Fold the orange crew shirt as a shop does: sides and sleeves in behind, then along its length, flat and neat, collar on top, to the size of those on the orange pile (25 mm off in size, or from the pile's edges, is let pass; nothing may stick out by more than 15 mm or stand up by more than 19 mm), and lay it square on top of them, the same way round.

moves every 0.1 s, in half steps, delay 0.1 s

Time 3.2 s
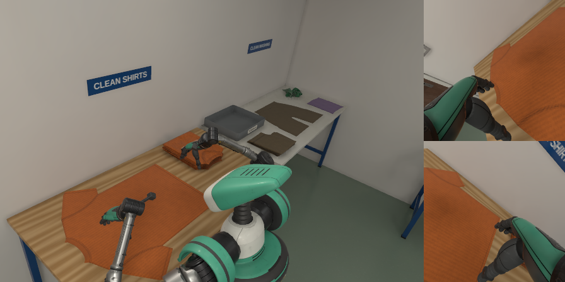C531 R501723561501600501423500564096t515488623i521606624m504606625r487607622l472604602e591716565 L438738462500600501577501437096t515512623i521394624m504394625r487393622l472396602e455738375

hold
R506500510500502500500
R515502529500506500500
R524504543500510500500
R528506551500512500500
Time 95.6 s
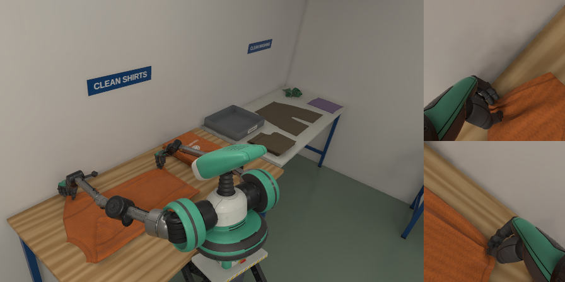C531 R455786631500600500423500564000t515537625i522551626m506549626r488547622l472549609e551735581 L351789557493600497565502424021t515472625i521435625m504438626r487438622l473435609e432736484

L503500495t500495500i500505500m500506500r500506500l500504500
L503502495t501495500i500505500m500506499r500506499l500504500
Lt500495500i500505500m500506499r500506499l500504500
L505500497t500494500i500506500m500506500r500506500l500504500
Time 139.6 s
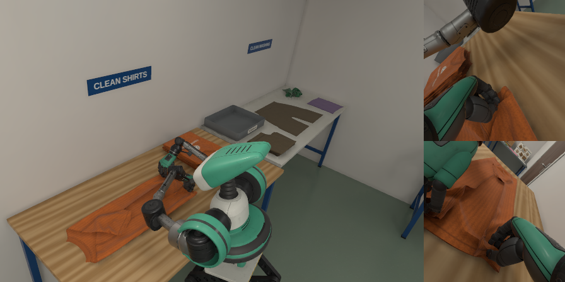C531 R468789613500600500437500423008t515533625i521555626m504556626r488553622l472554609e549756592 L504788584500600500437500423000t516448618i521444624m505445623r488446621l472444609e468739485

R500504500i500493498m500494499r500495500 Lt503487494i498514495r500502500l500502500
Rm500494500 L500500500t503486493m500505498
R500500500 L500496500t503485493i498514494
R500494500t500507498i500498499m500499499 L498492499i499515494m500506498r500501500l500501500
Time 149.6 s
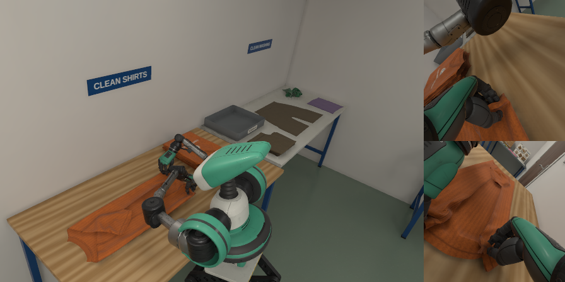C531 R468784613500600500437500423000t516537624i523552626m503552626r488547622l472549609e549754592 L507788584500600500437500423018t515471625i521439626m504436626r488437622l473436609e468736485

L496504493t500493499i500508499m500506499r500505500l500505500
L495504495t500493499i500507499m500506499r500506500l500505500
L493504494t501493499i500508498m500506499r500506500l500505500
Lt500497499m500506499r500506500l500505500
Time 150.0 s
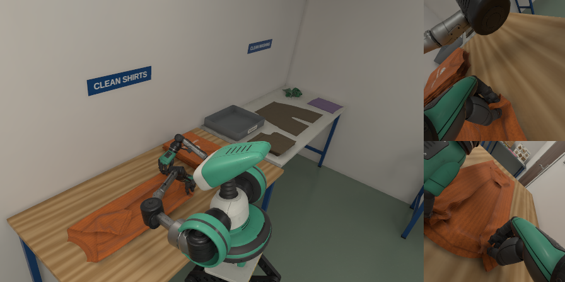C531 R468784613500600500437500423000t516537624i523552626m503552626r488547622l472549609e549754592 L506788583500600500437500423008t515467625i521446626m504441626r488443622l472442609e466736484

Lt500498499i500503499m500506499r500506499l500505500
Li500502499m500506499r500506499l500506500
Lm500506499
L499500498m500506499
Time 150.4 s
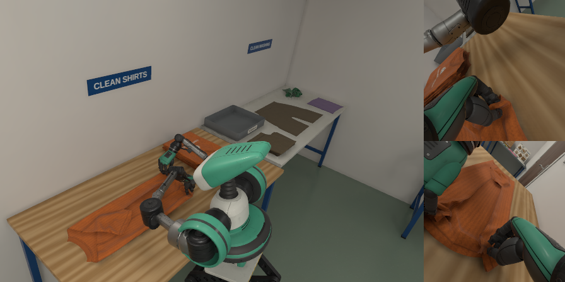C531 R468784613500600500437500423000t516537624i523552626m503552626r488547622l472549609e549754592 L505788582500600500437500423006t515468625i521447626m504446626r487450622l472449610e466736484

L499494498t501491498i499505499m501502499
R500496500 L497484497t502479493i499511496m501505497
R499492498 L497474495t503468487i498517492m501507495
R497484495 L496466493t504466485i498519491m500509495
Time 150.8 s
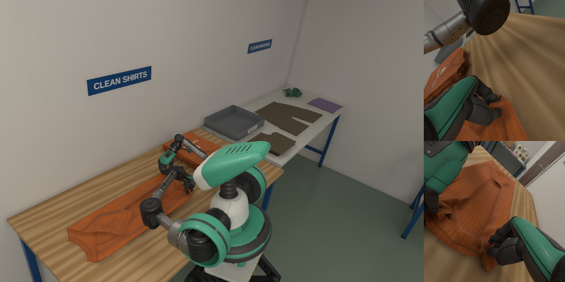C531 R467784613500600500437500423000t516537624i523552626m503552626r488547622l472549609e549754592 L505787582500600500437500423003t515466625i521448626m504448626r487452621l472451609e466735483

R496478493 L494460490t503467485i496518492e487476493
R492474490 L492456490e486474492
R493476488 L492460490i496519491e488478491
R494484492 L494474492t504467485m502510495
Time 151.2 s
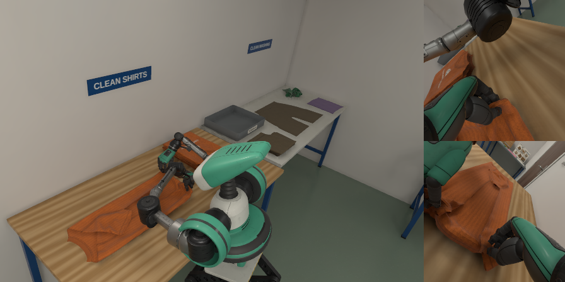C531 R467780612500600500436500423000t516537624i523552626m503552626r488547622l472549609e548753592 L504779580500600500437500423001t515464625i523448626m503448625r487452621l472451609e463731482

L497488497
hold
hold
hold
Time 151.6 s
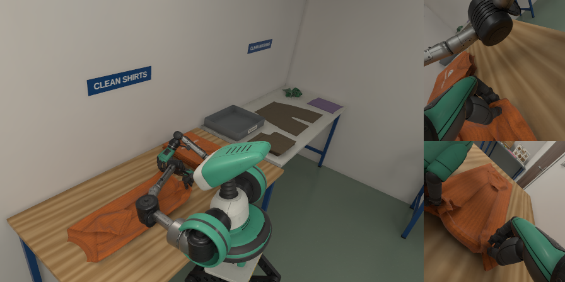C531 R466778611500600500436500423000t516537624i523552626m503552626r488547622l472549609e547753592 L503776579500600500437500423001t515464625i523448626m503447626r487452621l472451609e462730481

hold
R496484493 L496486493
R491470487 L491470487
R486462482 L488460484e483470485
R486462482 L486460482e481460485
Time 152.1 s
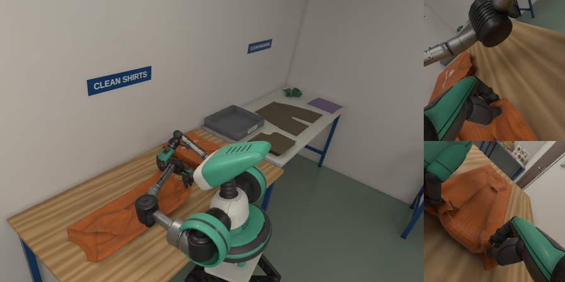C531 R465775610499600500436500423000t516537624i523552626m503552626r488547622l472549609e546752592 L502773578500600500437500423001t515464625i523448626m503447626r487452621l472451609e461729480

R484460481 L485458479e482464481
R483456479 L483456479e483474479
R479452476 L483452477e483478477
R478454472 L480452472e482480475
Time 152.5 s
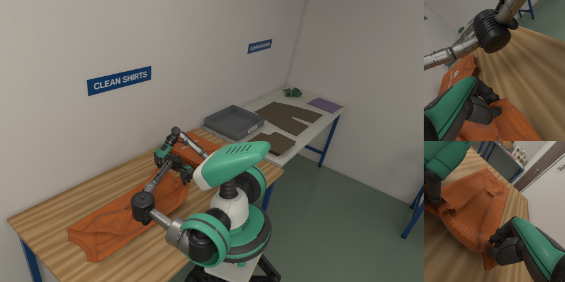C531 R461767606500600500436500423000t516537624i523552626m503552626r488547622l472549609e542749592 L499765575499600500437500423001t515464625i523448626m503447626r487452621l472451609e458722476

R475448469 L477448469e482478473
R472446466 L474448466e481480468
R470444463 L470444463e480480464
R467444458 L467442458e480478464
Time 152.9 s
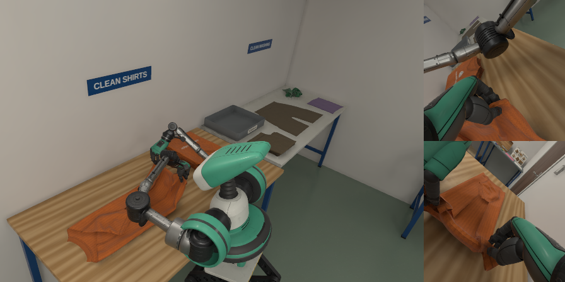C531 R456757600500600500436500423000t516537624i523552626m503552626r488547622l472549609e537746591 L494755569499600500437500423001t515464625i523448626m503447626r487452621l472451609e454718471

R464440456e468460496 L464440456e481478460
R463442453e469454494 L462442455e479480460
R463444453500500500500e464458489 L463446453e484490459
R462452449498498499500e457466481 L461452451
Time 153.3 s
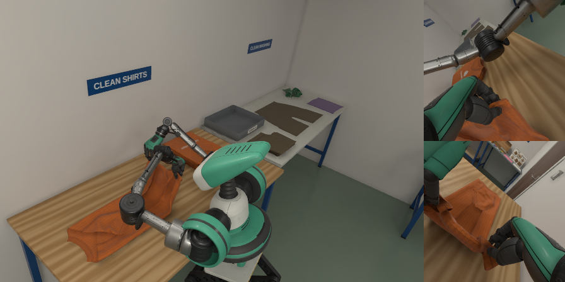C531 R449745591500600500436500423000t516537624i523552626m503552626r488547622l472549609e530738590 L487744560499600500437500423001t515464625i523448626m503447626r487452621l472451609e450713463

R459458450 L462460449
R457464450 L459464450
R459470450 L461470451
R461472451 L461472451
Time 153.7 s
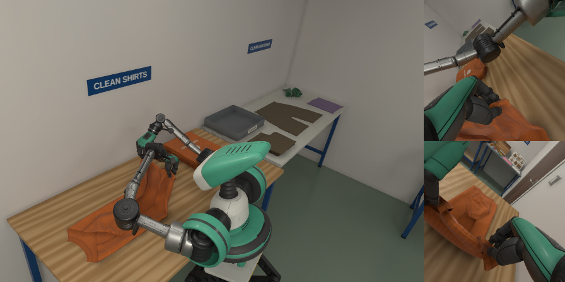C531 R441737581500600500437500422000t516537624i523552626m503552626r488547622l472549609e522732585 L479735550499600500437500423001t515464625i523448626m503447626r487452621l472451609e447712454

R463476453 L463476453
R463480453 L464480456
R464482457 L465484458
R467484458 L467486458
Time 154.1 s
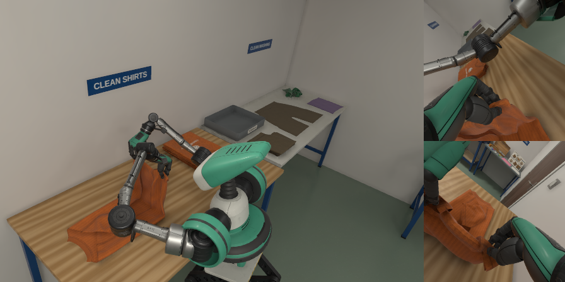C531 R433732571500600500437500423000t516537624i523552626m503552626r488547622l472549609e515727580 L471730540499600500437500423001t515464625i523448626m503447626r487452621l472451609e445712445

R471488461 L471488461
R472490464e482478481 L472490464e496498466
R472492466e488474484 L474492466501500498500e498498468
R475494469e487476486 L475494469
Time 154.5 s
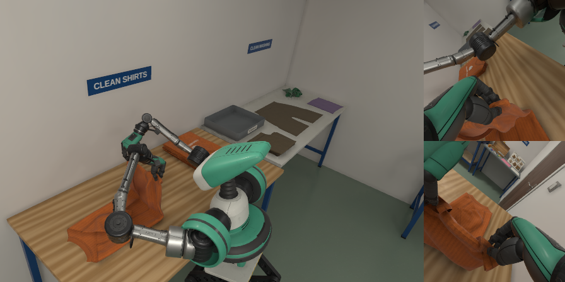C531 R427729563500600500437500423000t516537624i523552626m503552626r488547622l472549609e510722575 L465728532500600500437500423001t515464625i523448626m503447626r487452621l472451609e444713438

R485496479 L485496479
L494498492
hold
hold
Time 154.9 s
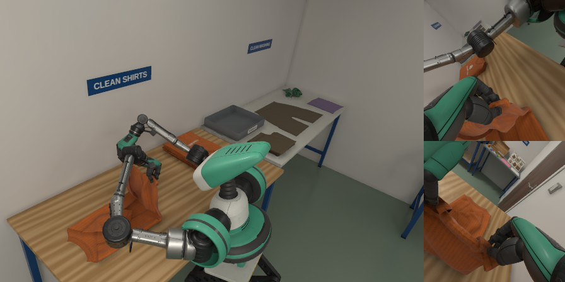C531 R423729559500600500437500423000t516537624i523552626m503552626r488547622l472549609e509719573 L461727528500600500437501423001t515464625i523448626m503447626r487452621l472451609e444713434

hold
hold
hold
hold
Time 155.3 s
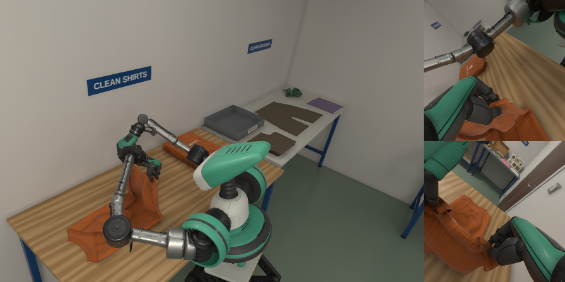C531 R423729559500600500437500423000t516537624i523552626m503552626r488547622l472549609e509719573 L461727528500600500437500423001t515464625i523448626m503447626r487452621l472451609e444713435

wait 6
R503498503 L503500503 B500501501
R506498508500502500500 L506500508 B501502502
R511500515 L510498511500502500500 B501504504
R515500521500502500500 L512498516 B501506506
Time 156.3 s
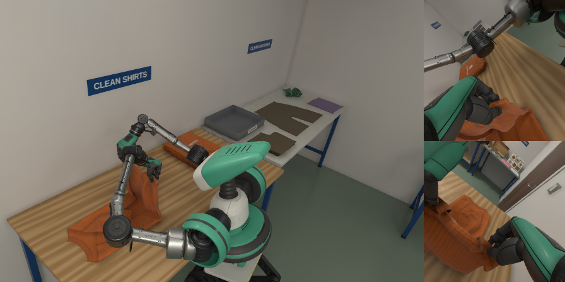C531 R424729559500600500437500423000t516537624i523552626m503552626r488547622l472549609e509720573 L462727529500600500437500422001t515464625i523448626m503447626r487452621l472451609e444713435

R520500526500502500500 L515498521500504500500 B502508507
R525496529500504500500 L520498526 B503510508
R528498536501504498500 L523500531499504502500 B503511510
R531500541501504498500 L526500536500504500500 B502512512
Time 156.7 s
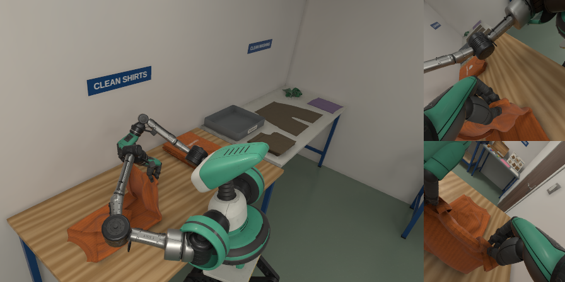C531 R424728560499600500436499423000t516537624i523552626m503552626r488547622l472549609e508722574 L461727529500600500437500423001t515464625i523448626m503447626r487452621l472451609e443713435

R536498543500506500500 L530498537502506501500e506492534 B503514513
R541498548500506500500 L533498540502506501500e507488537 B503515513
R541500548500506500500 L535498540500506500500 B504516514
R540500552500506500500 L534500544500506500500 B504516515
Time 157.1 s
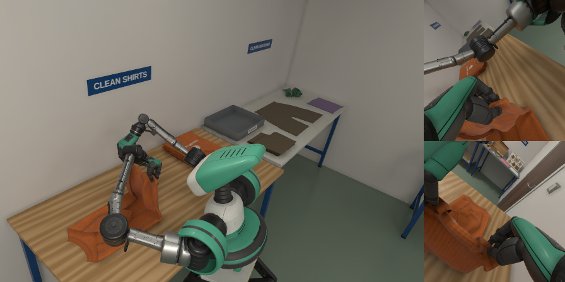C531 R424729560500600500436500423000t516537624i523552626m503552626r488547622l472549609e506725574 L462727529500600500436500423001t515464625i523448626m503447626r487452621l472451609e441711434

R544500555500506500500 L535498546500506500500 B504517516
R544498555501506498500 L535500546502506501500 B504517516
R546498553501506498500 L538498545502506501500 B504517516
R542498552500506500500 L536498544502506501500 B504517515
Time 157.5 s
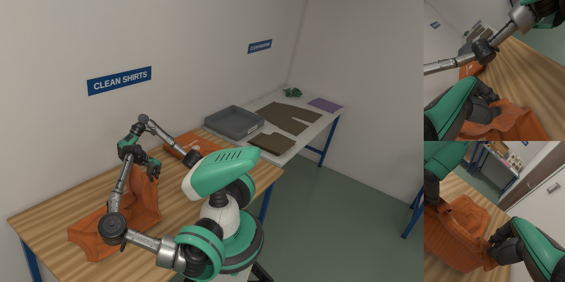C531 R424729560500600500436500423000t516537624i523552626m503552626r488547622l472549609e504728573 L462727529500600500436500423001t515464625i523448626m503447626r487452621l472451609e440710434

R542500552500506500500 L534498546500506500500e517490548 B503517515
R541500550 L534500544500506500500e517486546 B503516514
R537498547500504500500 L533498540 B503515514
R536498543500504500500 L530498537502504501500 B504514513
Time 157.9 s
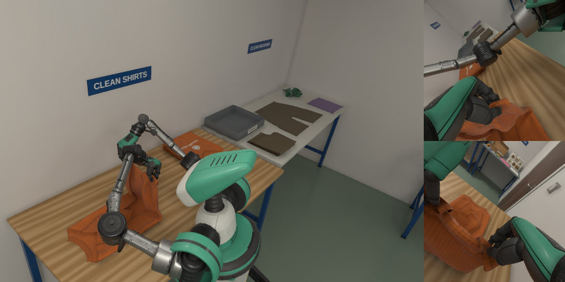C531 R424729560500600500436500423000t516537624i523552626m503552626r488547622l472549609e502730571 L462727529500600500436500423001t515464625i523448626m503447626r487452621l472451609e441708433

R533500540500506500500 L526498534502504501500 B503513512
R528500536 L523500531500506500500 B503511510
R525500531501504498500 L522500526 B502509509
R522498526 L519498522 B502508507
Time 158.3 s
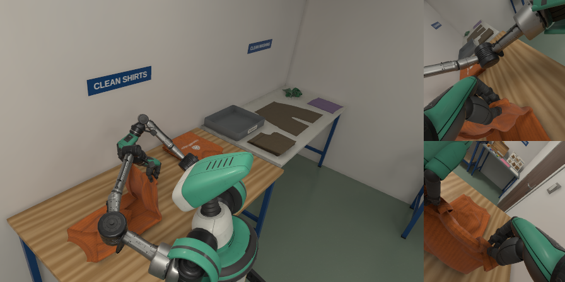C531 R423729559500600500436500423000t516537624i523552626m503552626r488547622l472549609e501731569 L461727528500600500436500423001t515464625i523448626m503447626r487452621l472451609e441707432

R516500519500502500500 L512498518502502501500 B501506506
R511498513 L510498511 B501505504
R506498508 L505500505
L503500503
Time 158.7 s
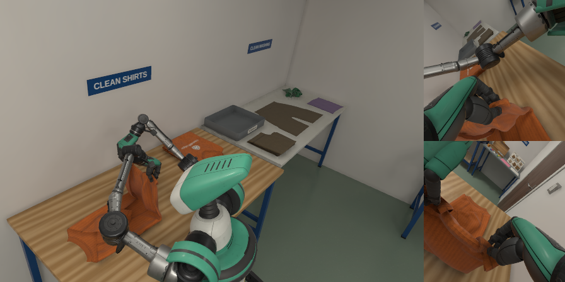C531 R423729559500600500437500423000t516537624i523552626m503552626r488547622l472549609e500731567 L461727528500600501437500423001t515464625i523448626m503447626r487452621l472451609e442707432

hold
hold
hold
hold
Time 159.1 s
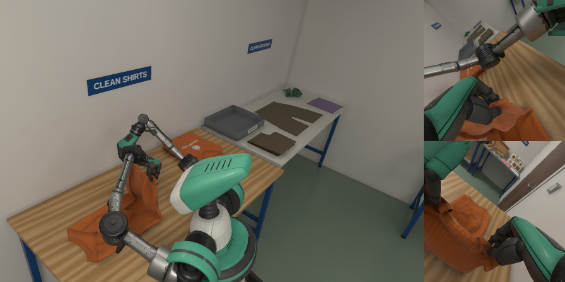C531 R424729560500600500437500423000t516537624i523552626m503552626r488547622l472549609e500731567 L462727529500600501437500423001t515464625i523448626m503447626r487452621l472451609e442707432

R491500487e500494500 L491500487e495492486
R483502477e498490499 L483502477e489488472
R476502471e493492496 L476504471e486492465
R475504469 L475506469
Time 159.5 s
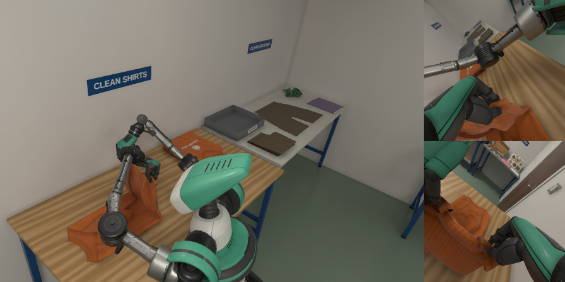C531 R422729558500600500437500422000t516537624i523552626m503552626r488547622l472549609e500730567 L460727527500600501437500423001t515464625i523448626m503447626r487452621l472451609e441706429

R474506466 L473508468
R474508466 L474510466
R472510466 L472512464
R470510463 L470512463498500499500
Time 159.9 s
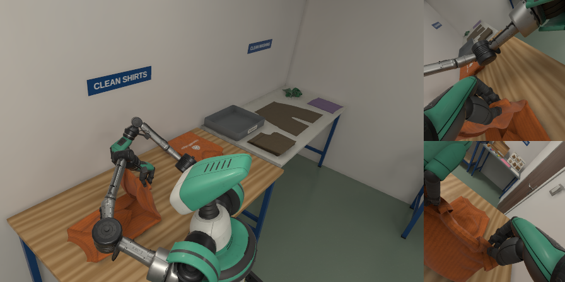C531 R417730551500600500437500423000t516537624i523552626m503552626r488547622l472549609e496730565 L455729520500600501437501423001t515464625i523448626m503447626r487452621l472451609e438707423

R469512459 L469514461
R467516458 L467516458e490510460
R465520458 L466520456e489518456
R464520456 L466522456e490524460
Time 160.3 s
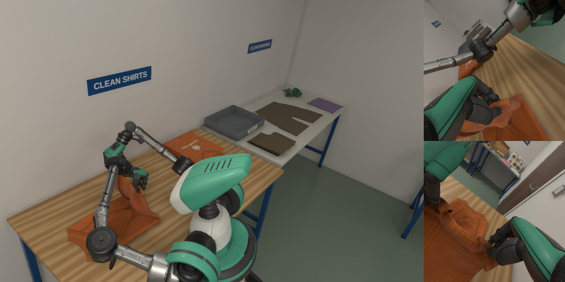C531 R410733543500600500437500422000t516537624i523552626m503552626r488547622l472549609e492731561 L448732513500600500437500423001t515464625i523448626m503447626r487452621l472451609e436710416

R462524455 L464526456
R462524455 L462526455
R463530453 L463532453
R465536454 L465538454
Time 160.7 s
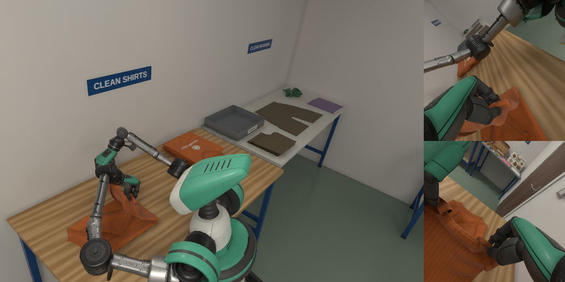C531 R403738535500600500437500422000t516537624i523552626m503552626r488547622l472549609e487732556 L441737504500600500437500423001t515464625i523448626m503447626r487452621l472451609e434715407

R463540453500502500500 L465542454
R464546457 L464544456
R465546458 L465546458
R467548460 L469548461e503518464
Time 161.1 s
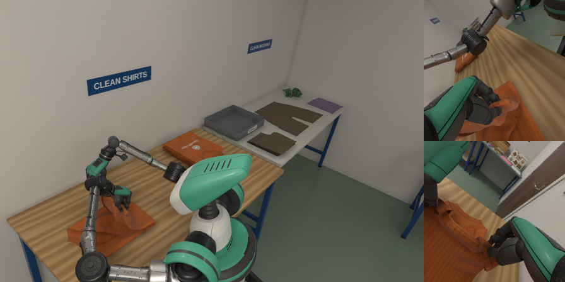C531 R396746525500600500436500423000t516537624i523552626m503552626r488547622l472549609e482734551 L433745494500600500437500423001t515464625i523448626m503447626r487452621l472451609e434721399

R470548463 L471548461
R474546466 L474546464
R477546469 L475546469
R476542471 L478544472
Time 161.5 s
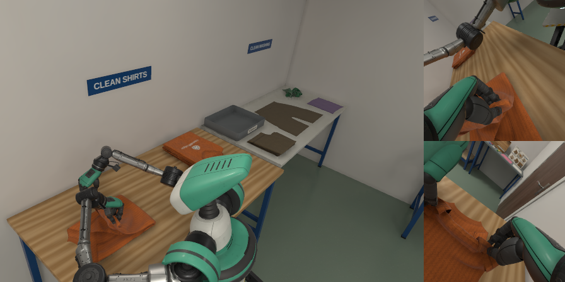C531 R389756518500600500436500423000t516537624i523552626m503552626r488547622l472549609e480737545 L427755487500600500437501423001t515464625i523448626m503447626r487452621l472451609e435725392

R479542476 L480542474
R481540477 L483540477
R485538479 L485538479
R486536484 L486536482499500502500
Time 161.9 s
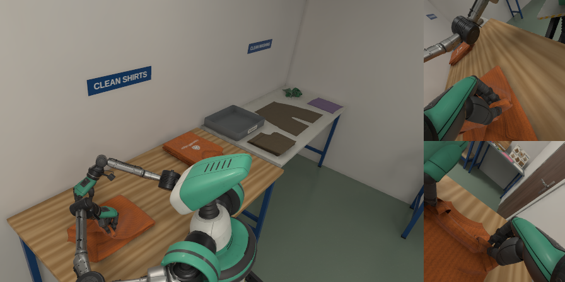C531 R385765512500600500437500423000t516537624i523552626m503552626r488547622l472549609e477739541 L423764481501600500436501423001t515464625i523448626m503447626r487452621l472451609e436729388

R486534484 L486534484
R488534484 L488534484e503506488
R489532487 L489532485
R491530487 L491528487
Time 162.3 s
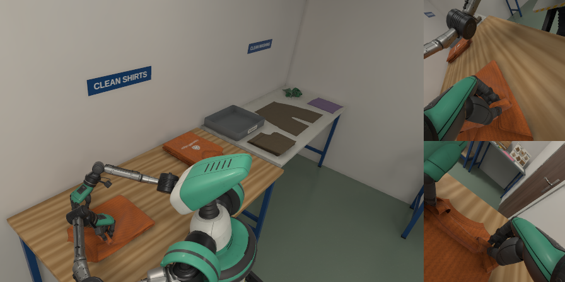C531 R382772509500600500437500423000t516537624i523552626m503552626r488547622l472549609e476741537 L420771478500600500436500423001t515464625i523448626m503447626r487452621l472451609e437732385

R494518492 L494518492
hold
hold
hold
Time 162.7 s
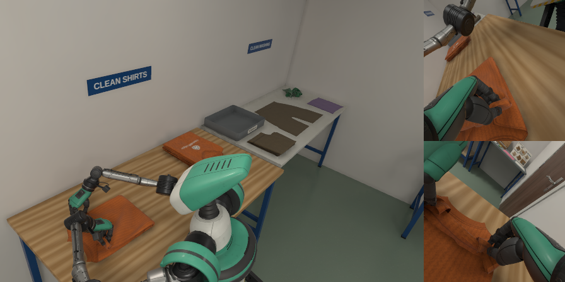C531 R381776507500600500437500423000t516537624i523552626m503552626r488547622l472549609e475742535 L418775476500600500436500423001t515464625i523448626m503447626r487452621l472451609e437733384

hold
R500504500 L502506501
R499510498 L502512501
R497518495 L502518501
R497520495 L500518500
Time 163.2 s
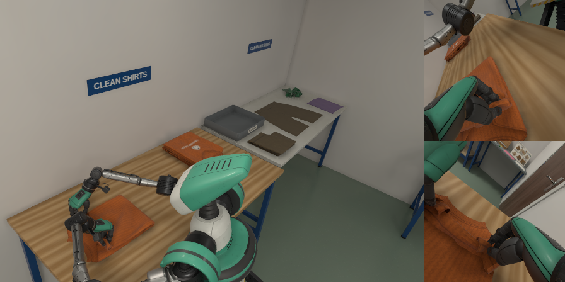C531 R381778507500600500437500423000t516537624i523552626m503552626r488547622l472549609e475742535 L419777476500600500436500423001t515464625i523448626m503447626r487452621l472451609e437734384

R497522495 L502522501
R497520495 L502522501
R497518495 L502518501
R497514497 L500514500
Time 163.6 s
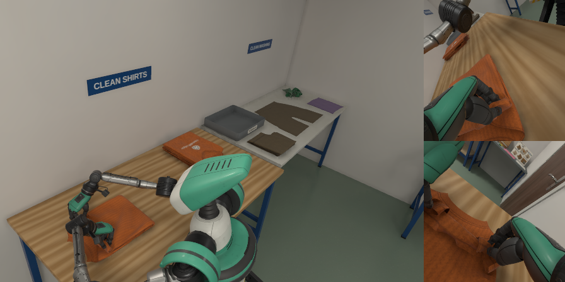C531 R380782506500600500437500423000t516537624i523552626m503552626r488547622l472549609e475743533 L419781477500600500436500423001t515464625i523448626m503447626r487452621l472451609e437736385

R499508498
hold
hold
L502500501
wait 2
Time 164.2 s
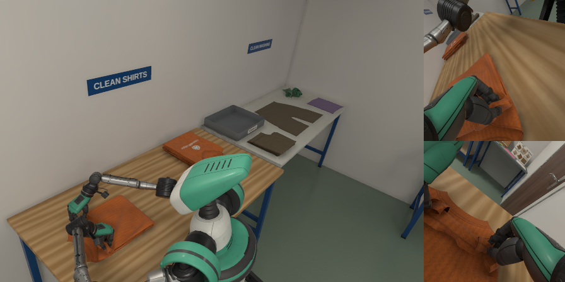C531 R380783506500600500437500423000t516537624i523552626m503552626r488547622l472549609e475744533 L419783477500600500436500423001t515464625i523448626m503447626r487452621l472451609e438737385

R497500497493500504500 L495500495495500505500
R494500492487500509500t502524490i497488495m501495497r499505500l499505501 L492500490487500509500t502475490i497512495m501505497r500496501l499495501
R492500492484500512500t500503497i499505499m500510499r499513501l498513502 L491500487484500512500t500496497i499495499m500491499r499484502l498487501
R492498490486500513500t499485500i499517501m500519500r500522501l499524501 L493498488484500512500t499515500i498480500m500484500r500472502l499475501
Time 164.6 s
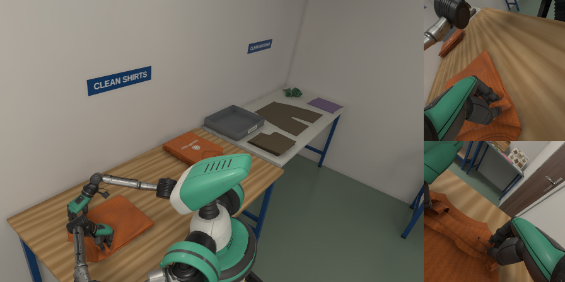C531 R379784504496600495437493423001t516537624i522553626m504553626r487550622l472551610e476745533 L418783475496600495437494423002t515464625i523448626m504446626r487450622l472449610e437736385

R492496490484500512500t499480501i499521500m501516500r500522500l501522499 L491498487484500512500t500520501i499480500m500480500r500480500l501481500
R492496490484500512500t499480501i499516499m501514499r501514499 L490496489484500512500t500520501i498482499m501485500r501491498l502488499
R490496489484502514500t500491500i500509498m500507499r501508499l502507499e510516509 L490498489484500512500t500508500i499492499r501496498l502494498
R490498489486500513500t500498500i500503499 L490496489484500512500t500501499i500497499m500498500r500497499l501495499e494476507
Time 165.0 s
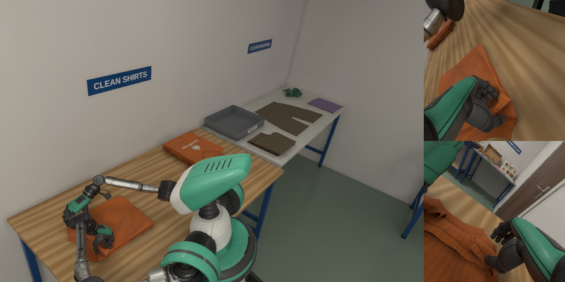C531 R377783502487598484438480424039t515519624i521573626m504573625r487573622l472575609e478749533 L415783472487598484438480424042t515483625i521426625m504425625r487428622l472427610e436733386

R490498489484500512500r500502500 L491496487484500512500
R491496487484500512500 L491496487486500513500t500499500i500501500
R489496487 L489496485492500508500
R488498484 L488496484
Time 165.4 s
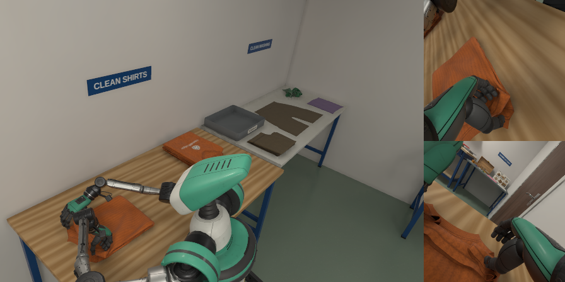C531 R374782499479594474440467427042t515518624i521575625m504575625r488576622l473578609e479752534 L413782470479594475440467427042t515482624i521425625m504424625r487425621l473423609e435729387

R486496482 L486498482
R486498482 L486498482
R489498485 L488500484
R491500487 L489498487
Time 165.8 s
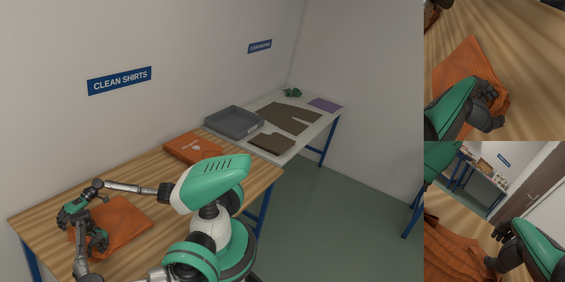C531 R371782496479594474440466427042t515518624i521575625m504575625r488576622l473578609e477750531 L410781466478594474441466427042t515482624i521425625m504425625r487425621l473423609e436728386

R490500489 L491500487
R492500490 L492500490
R492498490 L492500490
R494500492 L494500492
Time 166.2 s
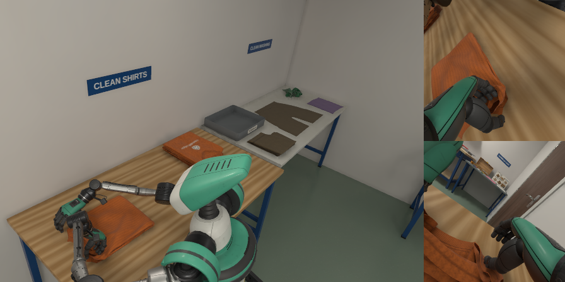C531 R370782493479594474440466427042t515518624i521575625m504575625r488576622l473578609e475748528 L408782464479594474440466427042t515482624i521425625m504425625r487425621l473423609e436728384

R494500492 L494500492
R494500492 L496500493
R496494493 L496494493
R497488495 L497488495
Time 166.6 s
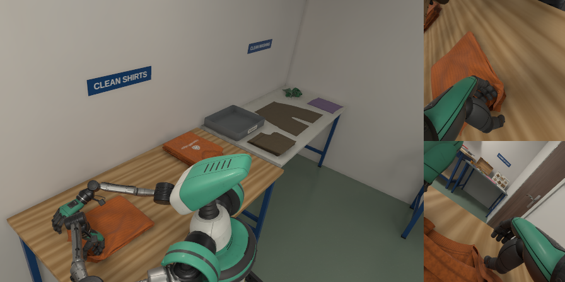C531 R368782492479594474440466427042t515518624i521575625m504575625r488576622l473578609e474747526 L407782462479594474440466427042t515482624i521425625m504425625r487425621l473423609e436728383

R497478497 L497478497
R497470497 L497470497
R499460498 L499460498
R502454499 L501454498
